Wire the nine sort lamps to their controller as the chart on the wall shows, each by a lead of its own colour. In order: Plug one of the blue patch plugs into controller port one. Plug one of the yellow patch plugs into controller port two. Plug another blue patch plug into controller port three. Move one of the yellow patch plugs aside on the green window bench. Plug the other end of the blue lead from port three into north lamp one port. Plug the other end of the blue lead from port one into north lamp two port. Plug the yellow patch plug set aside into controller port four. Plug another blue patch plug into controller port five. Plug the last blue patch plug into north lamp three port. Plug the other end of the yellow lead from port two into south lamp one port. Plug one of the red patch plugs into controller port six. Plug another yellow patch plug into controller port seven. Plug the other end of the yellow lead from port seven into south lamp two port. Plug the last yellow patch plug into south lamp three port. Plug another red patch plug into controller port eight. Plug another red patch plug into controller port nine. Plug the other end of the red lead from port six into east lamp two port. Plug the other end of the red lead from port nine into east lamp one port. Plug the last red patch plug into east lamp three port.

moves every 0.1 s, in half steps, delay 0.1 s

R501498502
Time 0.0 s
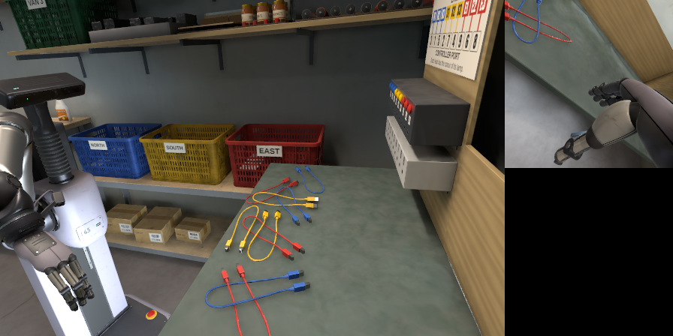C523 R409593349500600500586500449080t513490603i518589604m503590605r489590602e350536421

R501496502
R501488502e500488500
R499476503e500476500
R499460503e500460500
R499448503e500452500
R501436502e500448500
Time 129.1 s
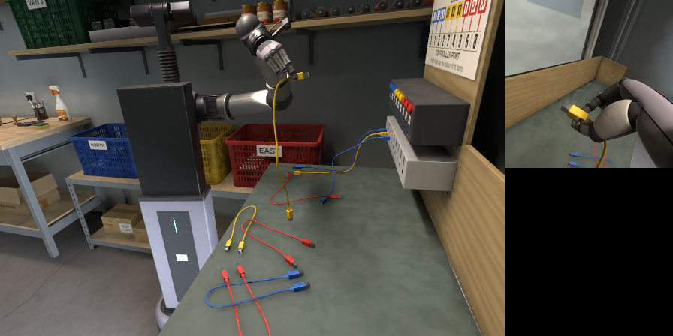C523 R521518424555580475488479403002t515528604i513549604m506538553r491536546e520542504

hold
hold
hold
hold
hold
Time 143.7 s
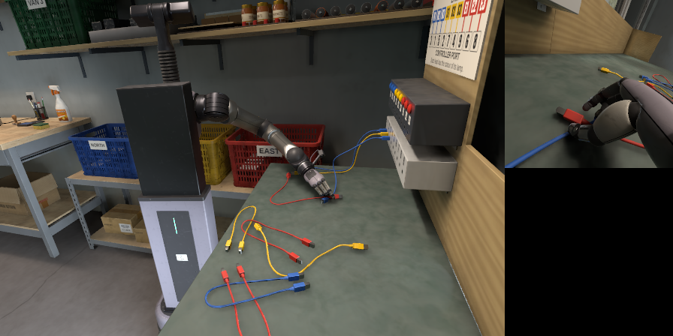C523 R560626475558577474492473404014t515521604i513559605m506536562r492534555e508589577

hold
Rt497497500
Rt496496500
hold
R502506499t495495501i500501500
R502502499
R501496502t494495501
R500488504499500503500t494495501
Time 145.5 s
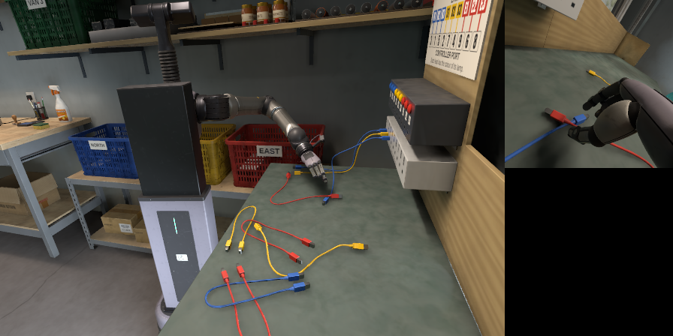C523 R555613483539588472493473404017t512518605i513560605m506536562r492534555e513563585

hold
Rt501501500i500499500
R501504495500498500500
R506512490500496500500
R513526478498492501500
R518538471497488499500
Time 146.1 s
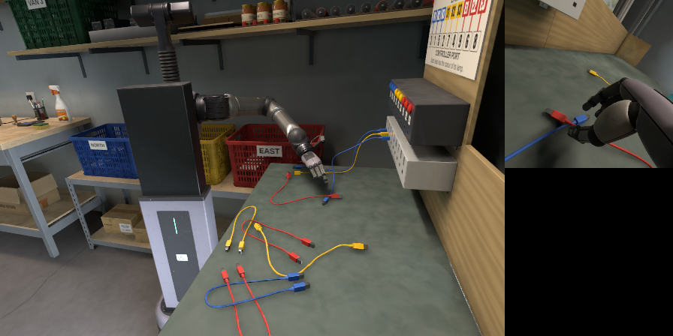C523 R556615481539588473495472404016t513519605i513559605m506536562r492534555e513567584

R522546466497486499500
R519548465497486499500
R517544474497490499500
R510536482
R507526491
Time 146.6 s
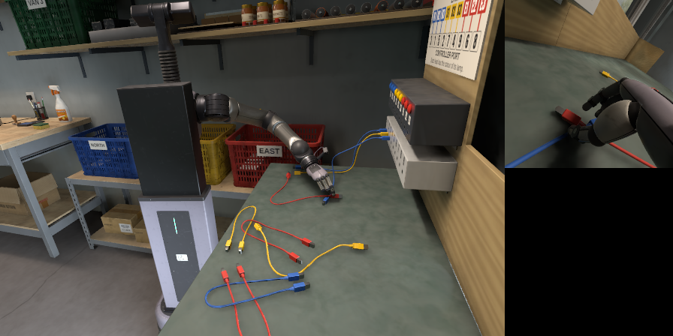C523 R560625475541587474503471404016t513519605i513559605m506536562r492534555e513581577

R504516495t500501499
hold
hold
Rt497499500
R502510499t496498501
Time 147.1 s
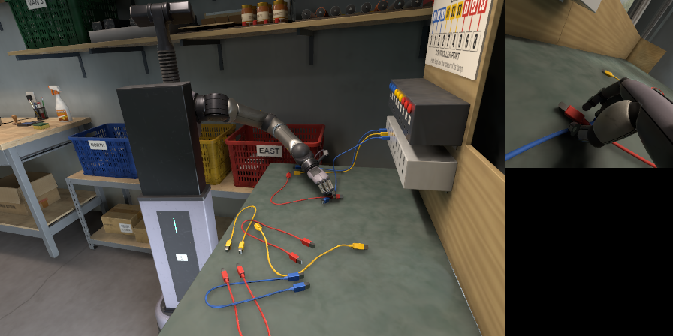C523 R561626475542587475503471404014t515521604i513559605m506536562r492534555e513582576

Rt496497501
hold
Rt495496501
R502508499i500501500
R502506499t494495501
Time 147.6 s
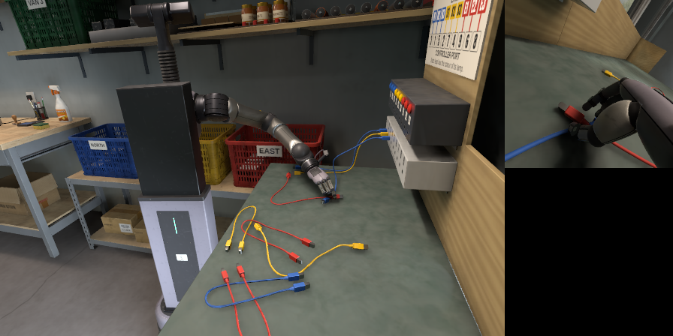C523 R561626475542587475503471404014t515521604i513559605m506536562r492534555e513582576

R501500502
R499490503t494495501
R493480509t494495501
R483466519t494495500
R473454530
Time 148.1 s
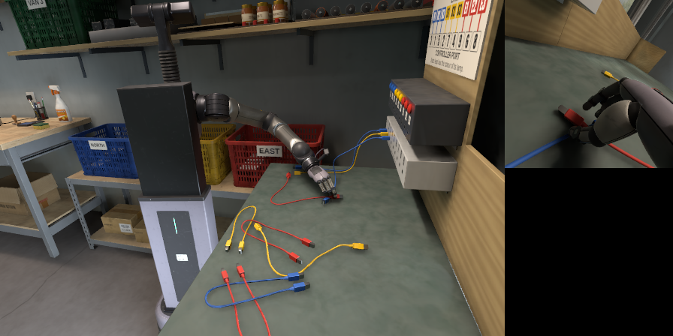C523 R560623475542587475503471404019t509517605i513560605m506536562r492534555e513580577

R468446535t503501500
R468450533t505503500
R474460527
R482474517
hold
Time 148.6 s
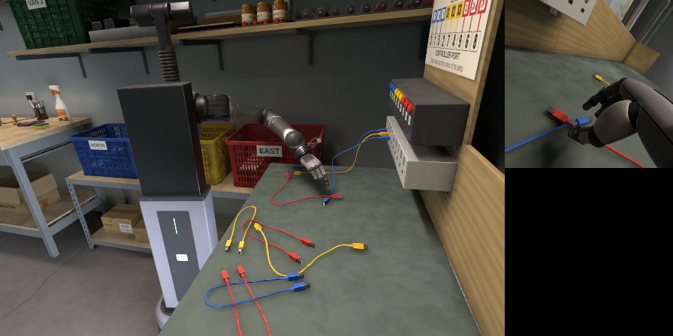C523 R555614482542587474503470405017t512518605i513560605m506536562r492534555e509576585

hold
hold
hold
hold
hold
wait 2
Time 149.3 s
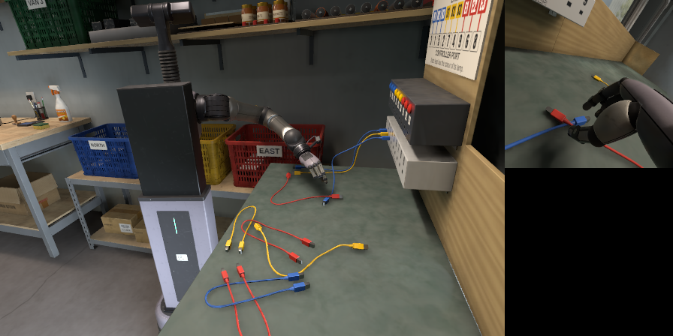C523 R554614482542587474503470405017t513519605i513560605m506536562r492534555e509576585

hold
hold
R502504496502500499500t500503500i500497500
R510510489505502497500t500506499i500495499
R523522480511504496500t500502500i500498500
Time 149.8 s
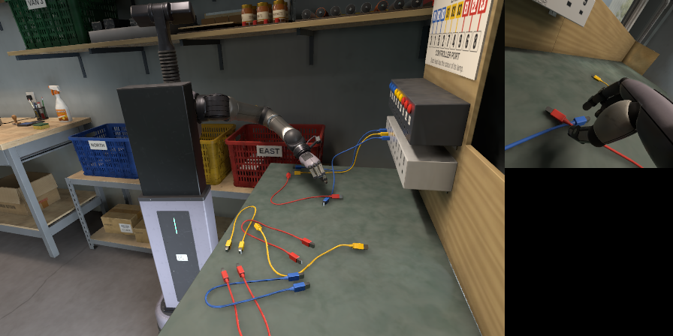C523 R555614482542587475503471404015t513520605i513559605m506536562r492534555e509576584

R532532472517506493500
R536542467518508492500
R536544467518508492500
R530542475515506494500
R520536483509504495500
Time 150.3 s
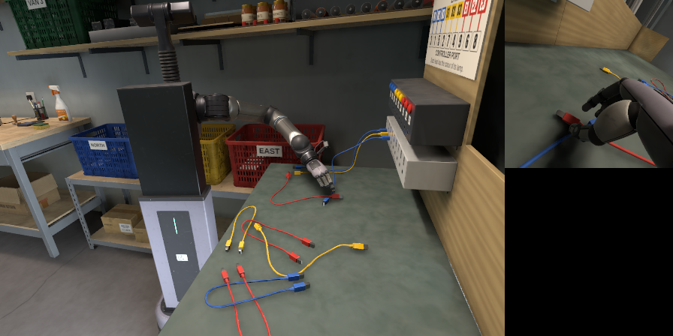C523 R562622476545588483497482402013t513521605i513558605m506536562r492534555e518574575

R512526493
R505518497
hold
R498504501
hold
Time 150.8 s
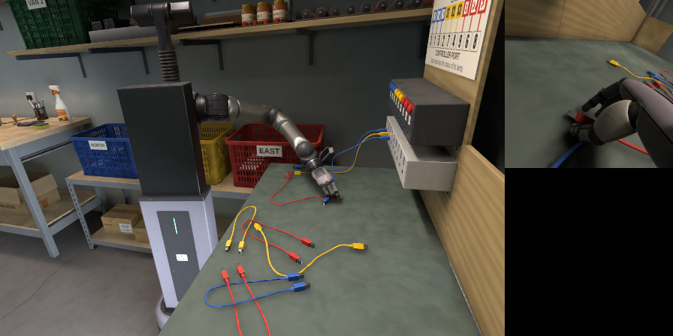C523 R564627474546587484495484401013t513521605i513558605m506536562r492534555e519574572

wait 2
Rt499505500i500495500
hold
Rt499505500i500495500
Rt499505500i500494500
Rt499502500i500497500
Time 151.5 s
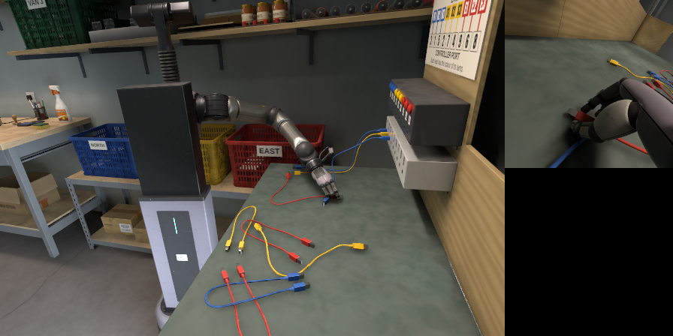C523 R564627474546587484496485401006t514526605i513553606m506536562r492534555e519574572

Rt500512496i502488496m500500499r500500499
Rt501521491i504480491m500500497r500500497
Rt502527487i505475487
Rt500518493i503482492m500500497
Rt499510497i502489496m500500497r500500498
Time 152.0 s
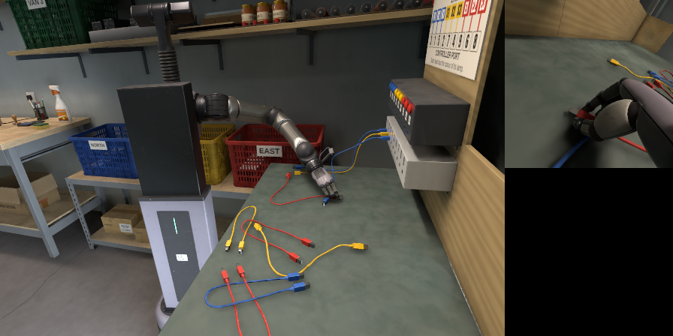C523 R564627474546587484496485401000t515530604i513550605m506536560r492534553e519574572

R498496501r500500498
R498494501m500500497r500500498
R498480501r500500498
R498458501
R498442501t500511496m500500498r500500498
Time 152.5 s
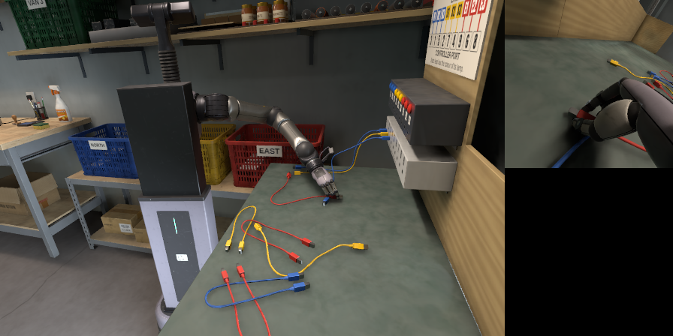C523 R564626474546587484496485401001t514529604i513550605m506537556r492534550e519573573

R498438501
R497452499
R497472499m500501498r500501499
hold
hold
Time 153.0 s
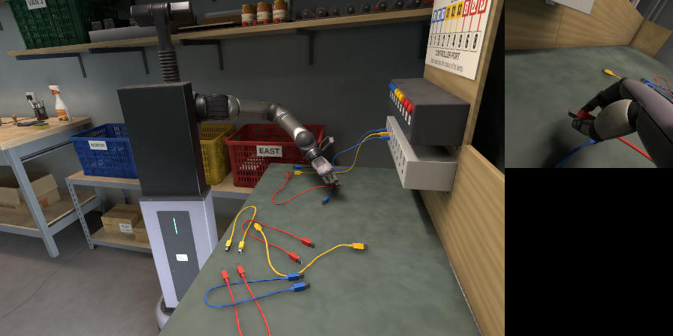C523 R564616474546587484496485401001t514529604i513550605m506537554r492534548e519569574

R498498501
Rr500501499
hold
hold
hold
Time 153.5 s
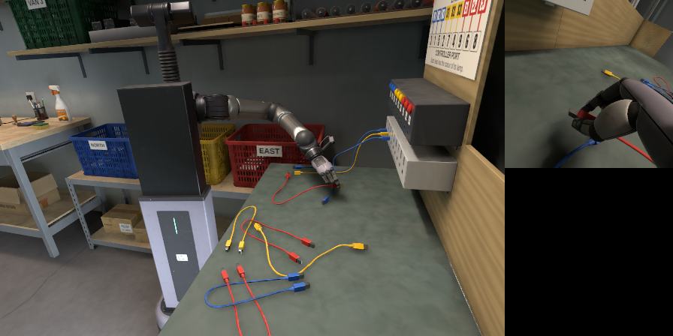C523 R564616474546587484496485401002t514529604i513550605m506538553r492536547e519569574

R494498494502504499500
R487498487500510500500
R475498470501520502500
R464500459501528502500
R453502444501536502500
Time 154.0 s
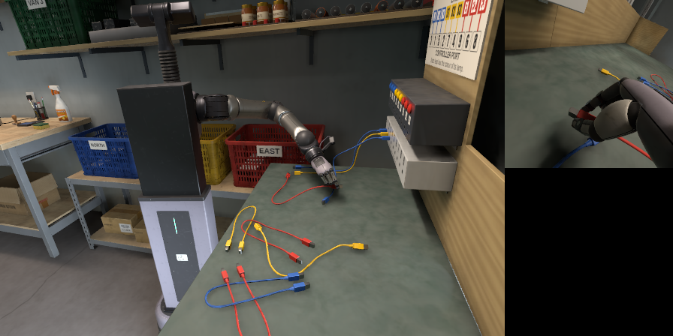C523 R562616471545588481489485402002t514529604i513550605m506538553r492536547e521566571

R442502434501542502500
R438504427500544500500
R435506425498544501500
R439510432497540499500
R445516439499534498500
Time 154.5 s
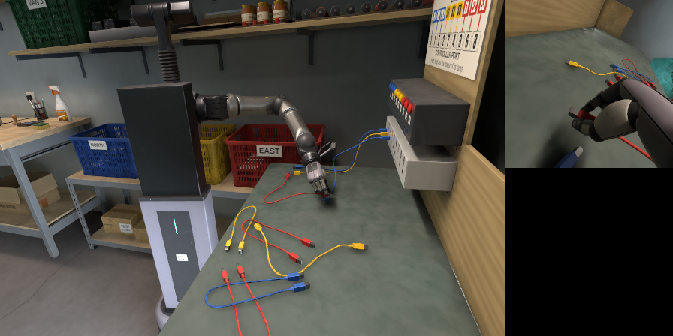C523 R550617456537588469460485409002t514529604i513550605m506538553r492536547e527561560

R457526456499526498500
R469532467499518498500t501511497
R481534483
R489532493
R495524499500502500500
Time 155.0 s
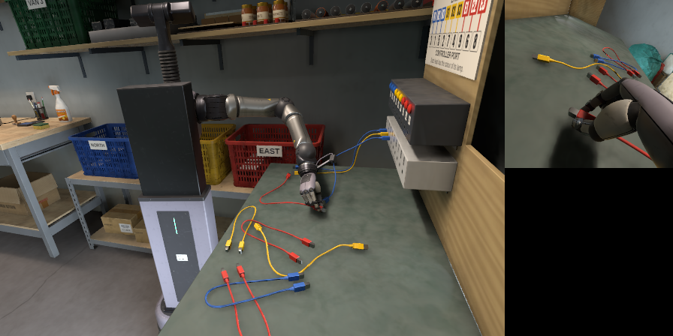C523 R543623448532587464447485417002t514529604i513550605m506538553r492536547e528562553

R498516501
R498508501
hold
hold
hold
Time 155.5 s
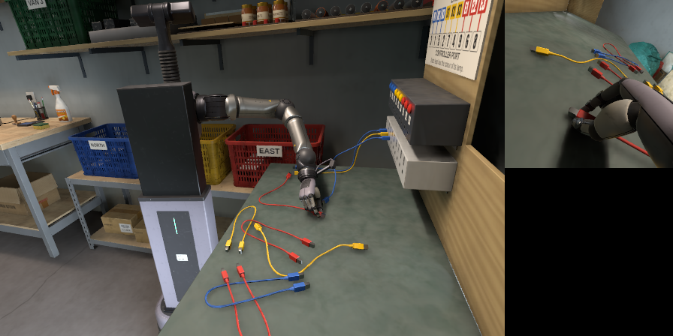C523 R543627448532587463446485417002t514529604i513550605m506538553r492536547e528563552

hold
Rt500508497i501491497
Rt500503499i500497499
Rt500499500i500501500
Rt500498500i500502500
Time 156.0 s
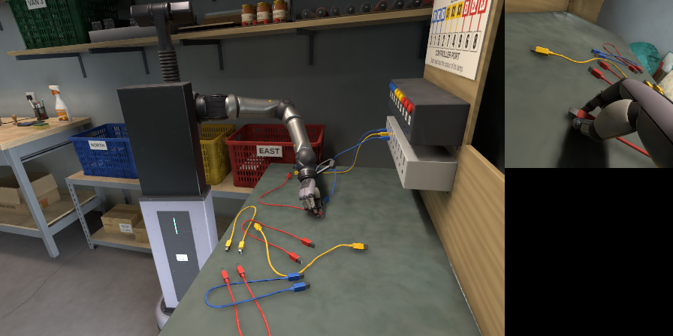C523 R543627448532587463446485417003t514528604i513551605m506538553r492536547e528563552

Rt500497500i500503500
Rt500496500i500504500
Rt500495500i500505500m500499504r500499504
Rt499496500i500503500m500500505r500498505
Rr500498507
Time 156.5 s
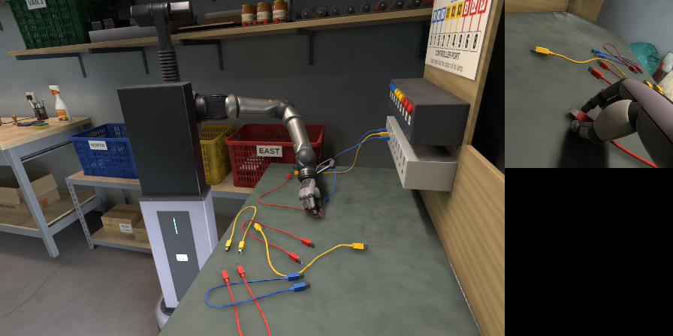C523 R543627448532587463446485417010t514523604i513556605m506537555r492535548e528563552

Rm499500505
Rm499499504r500500504
hold
Rm500500502
R497496502m500500502
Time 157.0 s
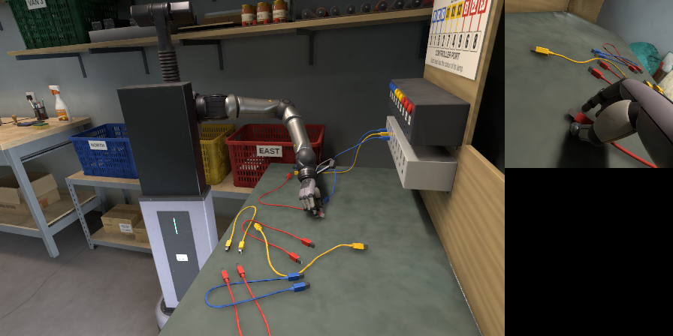C523 R543627448532587463446485417012t513522604i513557605m505536561r492534555e528563552

R498490504
R493472509
R489452513
R482434517
R482426520
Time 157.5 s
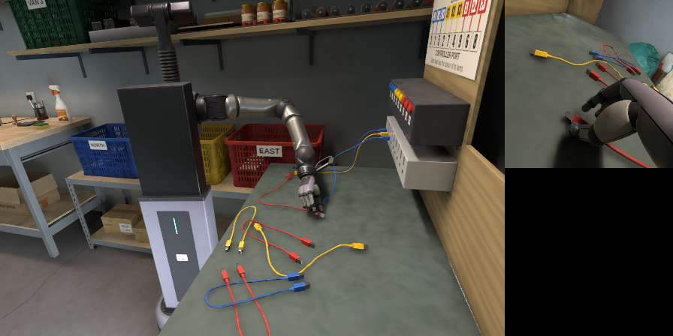C523 R542622449532587463446485417012t513522604i513557605m505536562r492534555e528561556

R482434517
R488448514
R492470510
hold
hold
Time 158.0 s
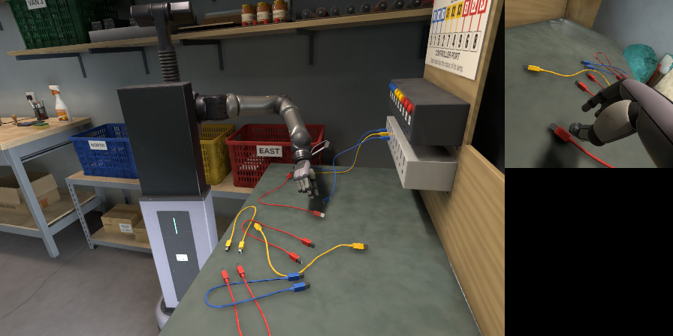C523 R539611452532587464446485417012t513522604i513557605m505536562r492534555e527559561

hold
R502494508t499501500
R506490518499500498500t500505499i500495499m500500499r500500499
R513484534497502495500t499500500i499500500m500501500r499500500
R518480550495504491500t500506499i500494499m500500499r500500499
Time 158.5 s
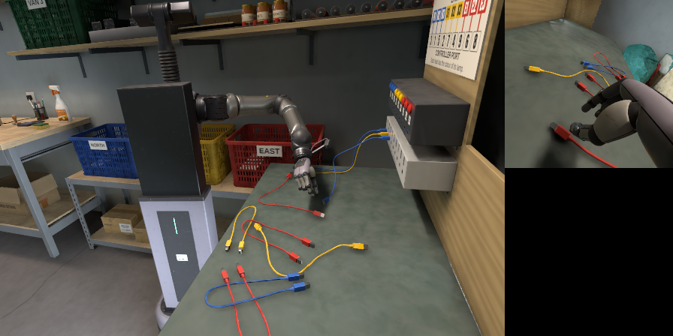C523 R540609454533587463446485417008t513524604i513554605m505536562r492534555e526560563

R524474565494506485500t500498500i500501500m500500501r500500501
R529470573493510481500
R530470575494514478500e457532569
R528472571497518479500
R524476560498520480500
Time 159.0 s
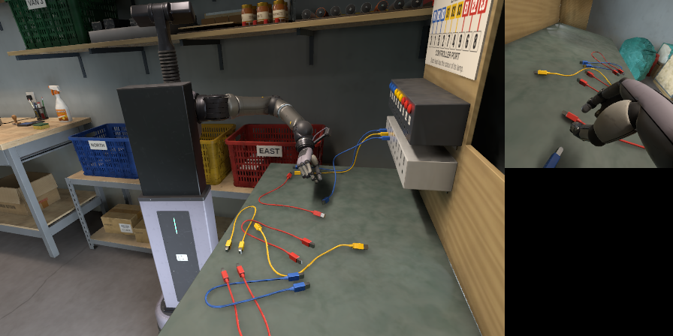C523 R546604469541581457438490422010t513523604i513555605m505536563r492534556e518564577

R520480549501520486500
R513486534503516489500
R509490523503512494500
hold
hold
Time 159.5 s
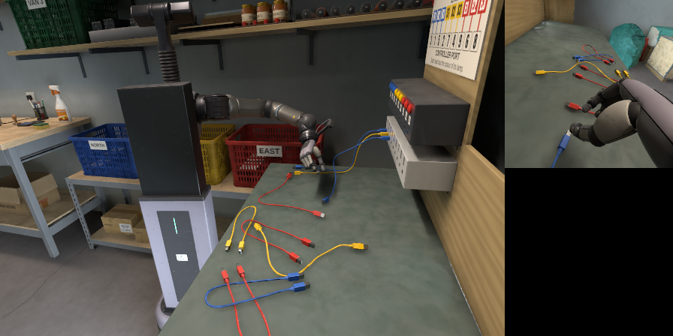C523 R550601476542578453429496430010t513523604i513555605m505536563r492534556e515567582

hold
hold
B500498495
B502491481
R500498500 B503482463
B504476450
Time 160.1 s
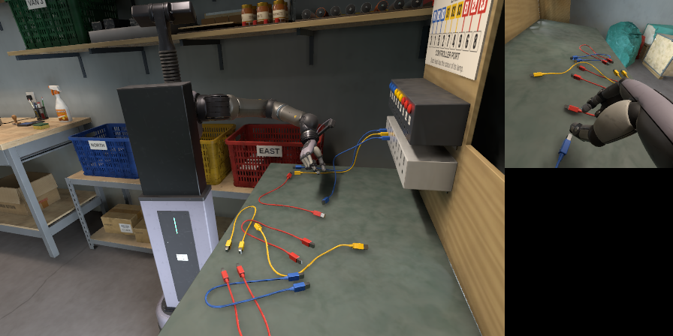C523 R550600469539578451425496434010t513523604i513555605m505536563r492534556e521567577

B504475447
B504479455
R494496501 B503487473
hold
hold
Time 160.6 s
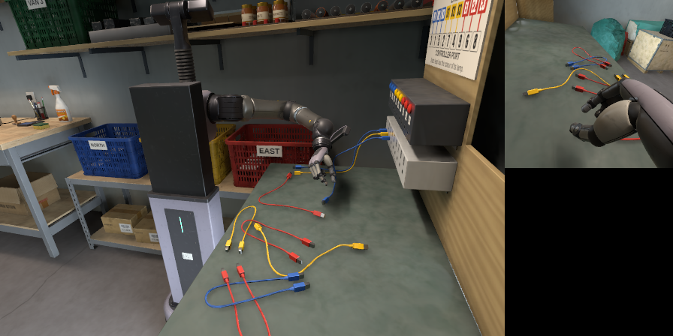C523 R551601453532578446417496444010t513523604i513555605m505536563r492534556e535567564

hold
hold
hold
hold
hold
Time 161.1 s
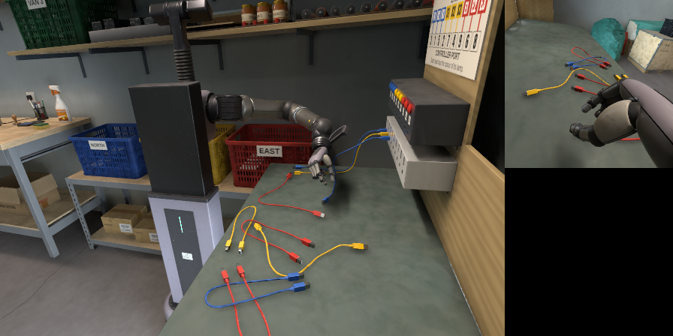C523 R551601453533578446418496444010t513523604i513555605m505536563r492534556e535567564

R501496506502504499500
R506496510502510496500
R512496521504522495500
R516500528508532493500
R520504534509544492500
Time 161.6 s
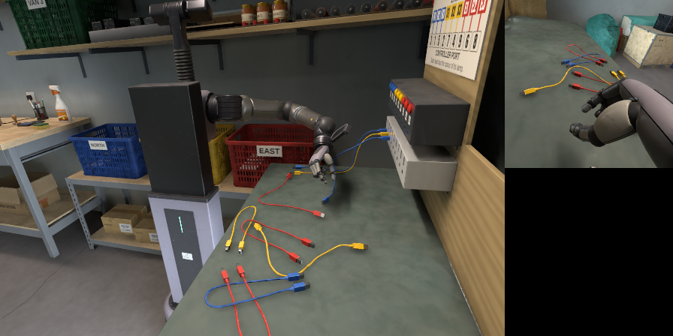C523 R553601456529578445412499452010t513523604i513555605m505536563r492534556e535568563

R522510538514552492500
R522516538515558494500
R520522537516560495500
R519522535515562498500
R518524534516562500500
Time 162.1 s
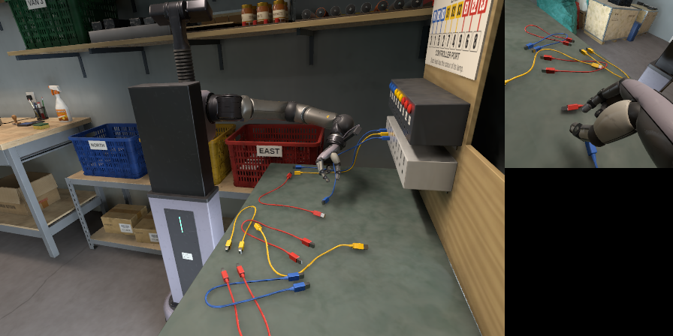C523 R557605464510583445401506492010t513523604i513555605m505536563r492534556e538567556

R516522530516562500500
R515522529516562500500
R514520527516560500500
R515520526516560500500
R513518522514554501500
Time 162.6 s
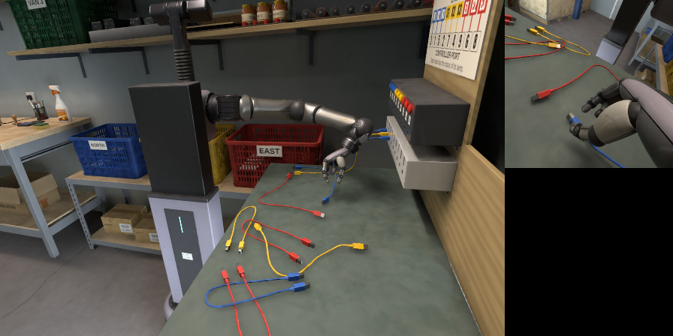C523 R560610470487589456407504536010t513523604i513555605m505536563r492534556e543562540

R511516519513548502500
R507510517510536501500
R504506511507524500500
hold
R500500504502506499500
